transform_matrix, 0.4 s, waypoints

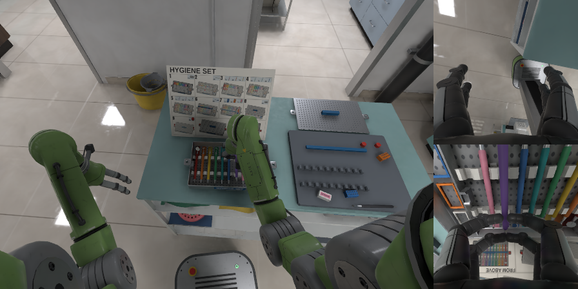R 510 -125 913, 23 -3 -97, 13 99 0, 4, tips 18 -11 131, 18 10 130, -18 6 129, -18 -5 129. L 382 335 987, 0 0 -100, 0 -100 0, 126, tips 18 74 147, 18 -74 147, -18 -74 147, -18 74 147. Base. Head -6 57. Camera 102 -6 1635, 54 -5 -84, -10 -100 0
right matrix: -0.963 0.134 0.233 0.510 0.129 0.991 -0.035 -0.125 -0.236 -0.003 -0.972 0.913; gripper: 0.004; thumb: 0.018 -0.011 0.131; index: 0.018 0.010 0.130; middle: -0.018 0.006 0.129; ring: -0.018 -0.005 0.129
left matrix: 1.000 -0.001 -0.001 0.382 -0.001 -1.000 0.000 0.335 -0.001 0.000 -1.000 0.987; gripper: 0.126; thumb: 0.018 0.074 0.147; index: 0.018 -0.074 0.147; middle: -0.018 -0.074 0.147; ring: -0.018 0.074 0.147
base: 0.000 0.000 0.000
head: -0.099 1.000

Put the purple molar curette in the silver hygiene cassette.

right matrix: -0.963 0.134 0.233 0.510 0.129 0.991 -0.035 -0.127 -0.235 -0.003 -0.972 0.913; gripper: 0.000; thumb: 0.018 -0.004 0.127; index: 0.018 -0.001 0.124; middle: -0.018 -0.001 0.125; ring: -0.018 0.003 0.124
left matrix: 1.000 -0.001 -0.001 0.381 -0.001 -1.000 0.001 0.335 -0.001 -0.001 -1.000 0.987
